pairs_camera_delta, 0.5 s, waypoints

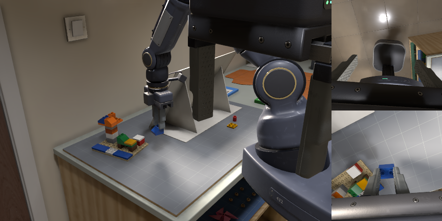R -22 43 1040, 3 92 39, 50 33 -80, 24. L 71 16 272, 3 92 39, -55 -31 77, 110. Base. Camera 577, -3 -92 -39

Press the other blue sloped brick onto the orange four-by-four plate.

R: position x=-56 y=-48 z=+17 rotation rx=-1.1 ry=-37.2 rz=-16.0 grip=-24 | L: position x=+0 y=+0 z=+0 rotation rx=+0.0 ry=+0.0 rz=+0.1 | base forward=+1 left=+0 turn_left=+0.0
